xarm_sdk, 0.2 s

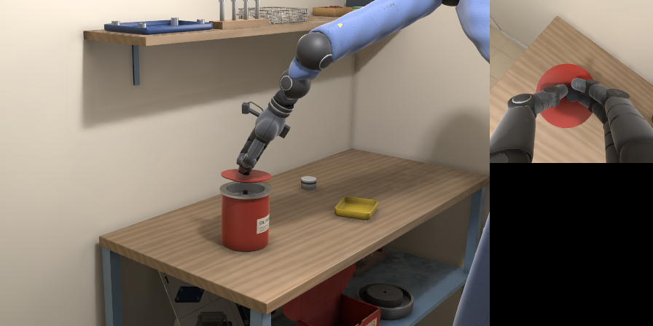R 833 -15 226, 51 10 -85, 48 -85 19, 12, tips 0 -18 175, 15 9 174, -15 23 178. Base. Camera -293 1250 708, 64 -72 -27, -74 -67 1
arm.set_servo_cartesian([832.6, -15.0, 225.7, 167.4, -29.1, 35.7])
arm.set_gripper_position(65)
arm.move_thumb(0.0, -18.2, 175.3)
arm.move_index(15.2, 9.2, 174.3)
arm.move_middle(-15.2, 22.7, 178.5)
base.move(0.0, 0.0, 0.0)

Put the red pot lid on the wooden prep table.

arm.set_servo_cartesian([839.4, -56.0, 226.4, 166.9, -28.9, 34.0])
arm.set_gripper_position(0)
arm.move_thumb(0.0, -7.9, 171.1)
arm.move_index(15.2, 9.4, 174.3)
arm.move_middle(-15.2, 7.8, 173.3)
base.move(-0.1, 0.0, 0.0)
